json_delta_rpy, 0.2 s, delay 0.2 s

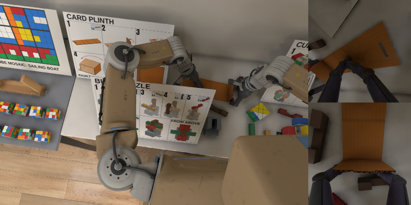R 449 -66 799, 0 16 -99, 100 1 0, 32, tips 0 -25 130, 0 24 131. L 461 111 813, 7 -43 -90, 49 80 -34, 0, tips 0 -26 137, 0 -33 156. Base. Camera 52 216 1691, 29 6 -95, 25 -97 1

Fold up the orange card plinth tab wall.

{"right": {"position": {"x": 0.2, "y": 5.6, "z": -0.2}, "rotation": {"roll": 0.0, "pitch": 0.0, "yaw": 0.2}}, "left": {"index": {"index_x": 0.0, "index_y": 1.8, "index_z": -0.5}}}
